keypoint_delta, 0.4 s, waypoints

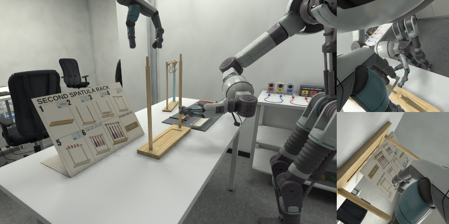R 115 268 919, -71 1 70, -70 2 -71, 119, tips 22 -14 152, 34 127 154, 9 130 154. L -82 -28 728, 0 100 2, -90 1 -45, 70, tips 21 -13 155, 33 -107 158, 9 -99 157. Base. Camera 420, 0 30 95, 100 1 0

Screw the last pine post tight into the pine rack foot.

R500500500500500500500500500t500500500i500502500m500500500 L500500500456501478544499522t500526497i497478496m497469498 B500500500
